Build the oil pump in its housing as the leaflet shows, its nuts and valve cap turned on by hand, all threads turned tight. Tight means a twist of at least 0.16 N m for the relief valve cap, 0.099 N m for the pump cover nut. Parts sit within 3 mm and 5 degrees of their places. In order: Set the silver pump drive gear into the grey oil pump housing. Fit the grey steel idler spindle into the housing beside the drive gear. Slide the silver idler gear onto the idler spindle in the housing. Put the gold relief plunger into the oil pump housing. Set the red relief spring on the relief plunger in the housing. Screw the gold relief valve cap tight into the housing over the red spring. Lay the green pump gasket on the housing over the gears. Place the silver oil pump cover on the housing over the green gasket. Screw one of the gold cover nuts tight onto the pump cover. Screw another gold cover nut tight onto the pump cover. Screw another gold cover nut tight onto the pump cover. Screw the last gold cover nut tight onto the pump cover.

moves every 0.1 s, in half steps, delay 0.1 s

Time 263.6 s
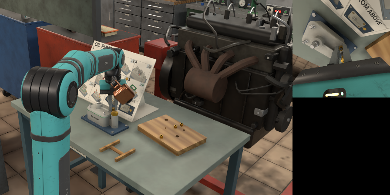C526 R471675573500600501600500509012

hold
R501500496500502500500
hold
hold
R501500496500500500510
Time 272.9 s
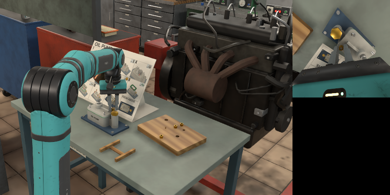C526 R471675573500600500404500472017

R501498496500360500500
R500496498500360500500
R500496498500360500500
R498496498500360500500
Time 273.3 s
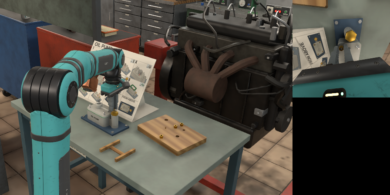C526 R471675573500600500456500410017

R500498498500360500500
R500498498498384500500
R500498498498428500500
R498496498500470500483
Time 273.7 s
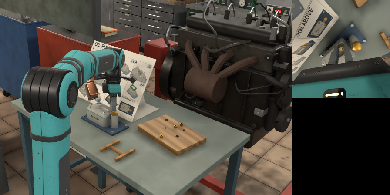C526 R471675573500600501534501406017

R498496498500492500500
hold
hold
R500496498500526500500
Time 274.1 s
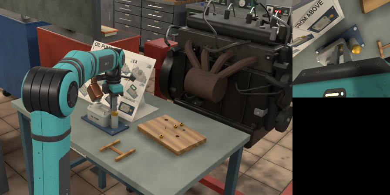C526 R471675573500600500547500412012

R500496498500570500500
R500496498500610500500
R500496498500632500500
R498496498502640500500
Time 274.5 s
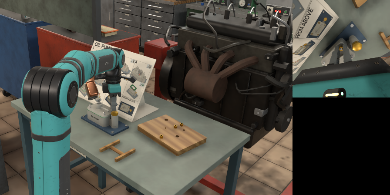C526 R471675573500600500517500401012

R498496498502642500500
R498496498502642500500
R500496498502640500500
R500496498502640500500
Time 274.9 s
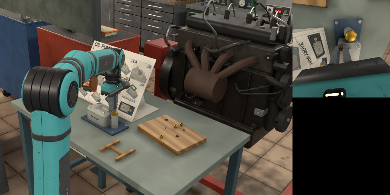C526 R471675573500600499439500421012

R500496498502640500500
R500496498502640500500
R500496498502640500500
R500496498502640500500
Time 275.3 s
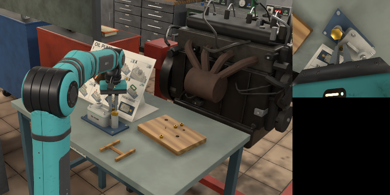C526 R471675573500600499400500492012

R500496498500642498500
R500496498500642498500
R500496498500642500500
R500496498500640500500
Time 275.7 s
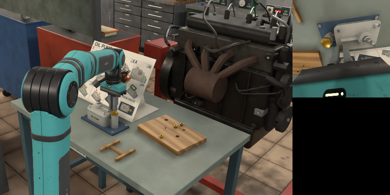C526 R471675573500600500427500568012

R500496498500640500500
R500496498500640500500
R500496498500640500500
R500498498500640500500
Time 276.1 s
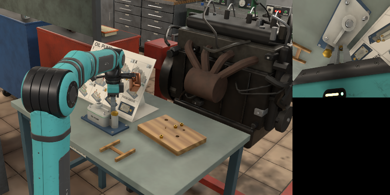C526 R471675573499600500501500600012

R500498498498640500500
R500498498498642500500
R500498498500642500500
R501496496500642502500
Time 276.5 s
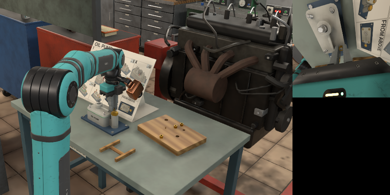C526 R471675573500600500574500567012

R501496496500624502500
R501496496500580502500
hold
R501496496500510500500
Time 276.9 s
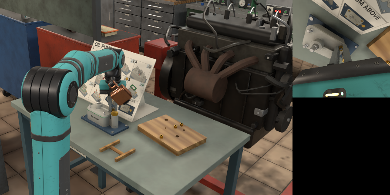C526 R471675573500600500600500500012

hold
hold
R501496496500500500510
R501496496500498500505
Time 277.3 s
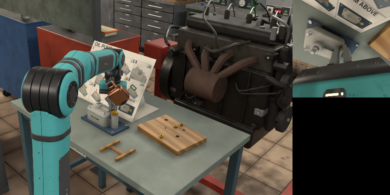C526 R471675573500600500600500495012

R500498498500496500500
R500498498500464500500
R498498498500422500500
R498496498500386500500
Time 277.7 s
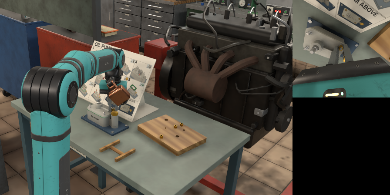C526 R471675573500600500600500500017

R498498498500372498500
R500498498500368498500
R500498498500368498500
R500496498500366500500
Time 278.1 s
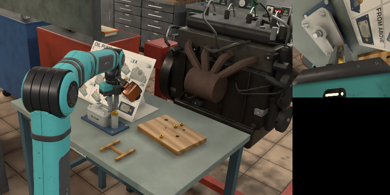C526 R471676573500600500577500564017

R500498498500366500500
R501498496500366500500
R501498496502368500500
R501496496502368500500
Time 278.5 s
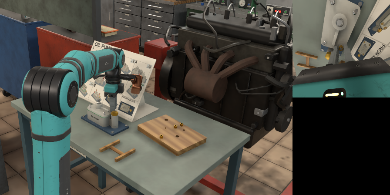C526 R471676573500600499508501600017

R500496498502368500500
R500498498500368500500
R498498498500368500500
R498498498500366500500
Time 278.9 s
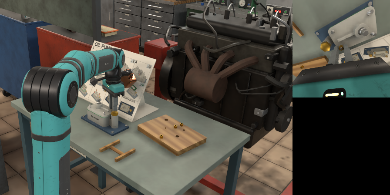C526 R471675573500600500436500577017

R500496498502370500500
R500496498502402500500
R501498496502446500483
R501498496500480500500
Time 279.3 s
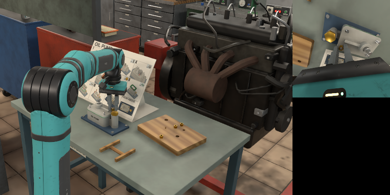C526 R471675573500600500401500513017

hold
hold
R501498496500504500500
R501498496500538500500
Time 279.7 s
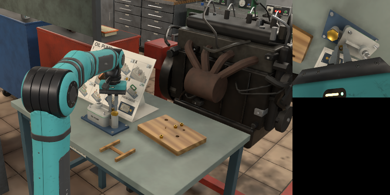C526 R471675573500600500400500504012

R501498496500584500500
R501498496500622500500
R500498498500638500500
R500498498500642500500
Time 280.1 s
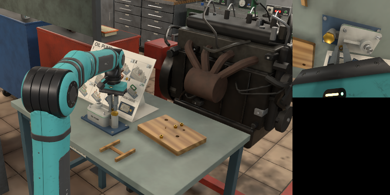C526 R471675573500600500408500540012

R500498498500644500500
R500498498500644500500
R500498498500642500500
R500498498500642500500
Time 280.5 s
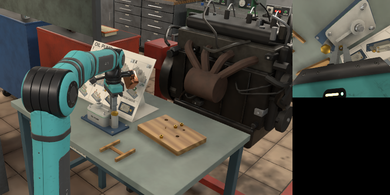C526 R471676573500600500469500595012

R500498498500642500500
R500498498500642500500
R500498498500642500500
R500498498500642500500
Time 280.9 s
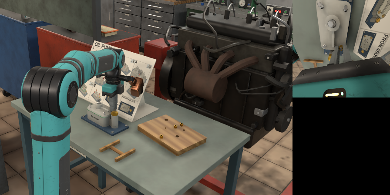C526 R471676573500600500550500587012

R500498498500638500500
R500498498500604500500
R500498498500560500500
hold
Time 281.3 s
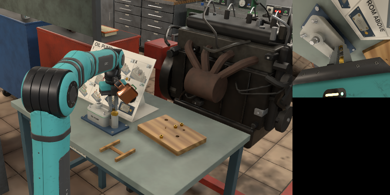C526 R471676573500600500597500526013

hold
hold
R500498498502500500510
R500498498502500500504
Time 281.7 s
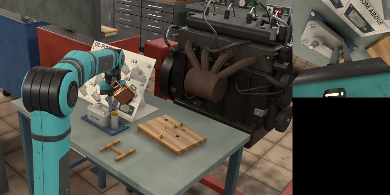C526 R471676573500600500599500517013

R500496498
R498486498
R499470496
R503456494500496500500
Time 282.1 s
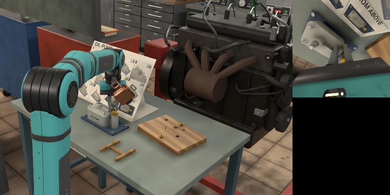C526 R471675573500600500599500517017

R507446491500488500500
R525456480500462500500
R546472466500432500512
R566494453500406500500
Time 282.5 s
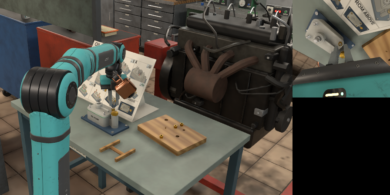C526 R472668572500600500597500524017

R575506447500392500500
R579514443500386498500
R580516441500382498500
R580518441500382498500
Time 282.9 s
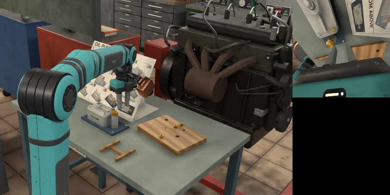C526 R484668564499600500567500574029

R580518441500382498500
R579518443500382498500
R580518441500382498500
R579518443500382498500
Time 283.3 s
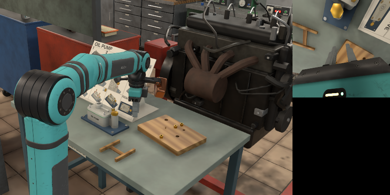C526 R498672554499600500504500600029

R578518441500382498500
R577518443500382498500
R577520443500384498500
R575526447500390500500
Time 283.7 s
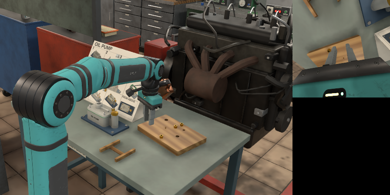C526 R511675545500600500439500579029

R559530456500412500500
R539528472500440500500
R519518485500470498500
R507510493
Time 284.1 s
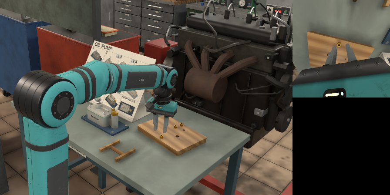C526 R522680538499600500407499536029

hold
R500498498500500500500
hold
hold
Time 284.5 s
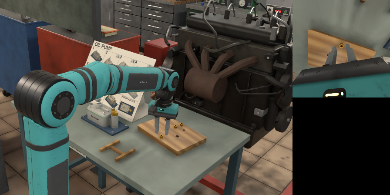C526 R523682537500600500405500531029

R498506498
R498516498
R498522498
R500522500
R498514500
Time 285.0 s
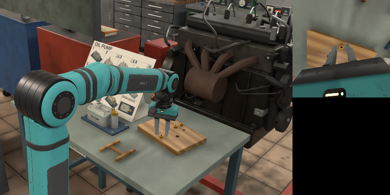C526 R523684537500600500405500531029

R498508498
hold
R500498498500500500471
hold
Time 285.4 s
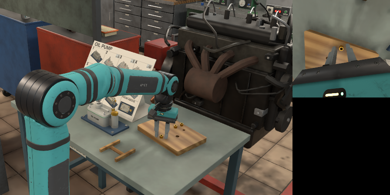C526 R523686537500600500405500531029

hold
R498498498
hold
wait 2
R500482500
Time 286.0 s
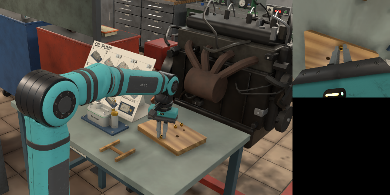C526 R523686537500600500405500531012

R498464500500498500500
R492438501500492500500
R477420503500478500500
R448422512500446500500
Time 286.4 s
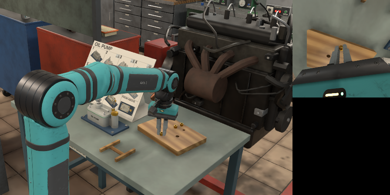C526 R523682537500600500404500530012

R416438522500414500500
R392462532500386500500
R379478536500374500500
R376488542500366502500
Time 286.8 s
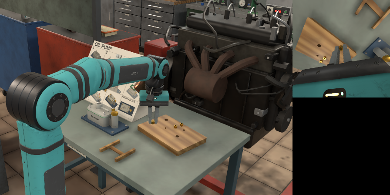C526 R511671540501600500401501488012

R376494546500366502500
R379496550500364502500
R380496555500364502500
R384494559500364502500
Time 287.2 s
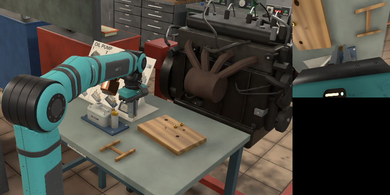C526 R491669548501600500438500421012

R385494563500364502500
R388494568500364502500
R390494570500364502500
R392494575500366502500
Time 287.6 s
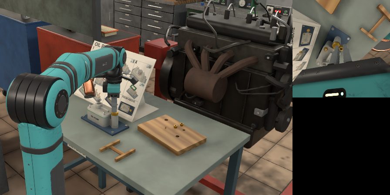C526 R471668559500600500514500401012

R395496577500366500500
R403500576500374500500
R414504570502386500500
R437512553502414502500
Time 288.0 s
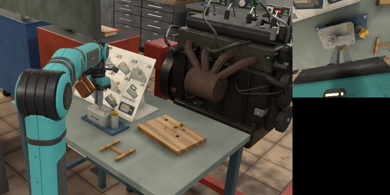C526 R454668572500600499580499440012

R458516534502444502500
R479512515500472500500
R491506505
hold
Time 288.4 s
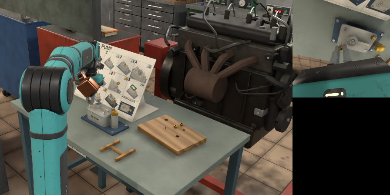C526 R445670579500600500597500477012

hold
R500498498502500500500
hold
hold
hold
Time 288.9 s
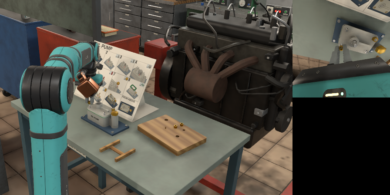C526 R445671580500600500598500478012

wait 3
R501500496500496500500
R501506496
R501510496500496500500
R501512496500498500500
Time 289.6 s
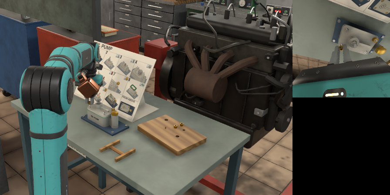C526 R445672579500600500598500480012

R500514498
R501514496
hold
hold
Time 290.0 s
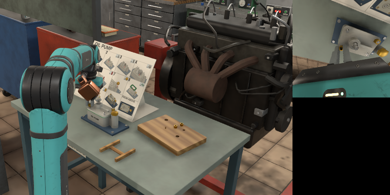C526 R445675579500600500598500480012

hold
R500500498500544500500
R500500498500590500500
R500500498500626500500
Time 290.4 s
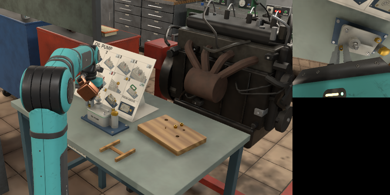C526 R445675579500600500595500469012

R500500498500636502500
R500500498500638502500
R500500498500638502500
R500500498500638500500
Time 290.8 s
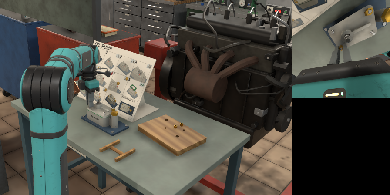C526 R445675579500600500545500411012

R501500496500638500500
R501500496502638500500
R501500496502638500500
R501500496502638500500
